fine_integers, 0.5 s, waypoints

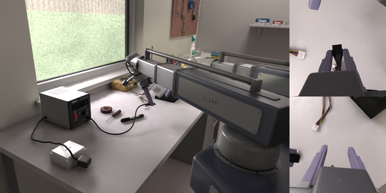R 690 25 108, 53 16 -83, -1 -98 -20, 44. L 671 152 87, -5 -40 -92, -99 13 0, 22. Camera -264 565 494, 87 -35 -35, -36 -93 3
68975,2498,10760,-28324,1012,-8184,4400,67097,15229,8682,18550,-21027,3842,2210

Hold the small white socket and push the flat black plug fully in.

70667,4153,8982,-28677,1933,-5819,4400,68532,15793,8194,20830,-19595,3669,0
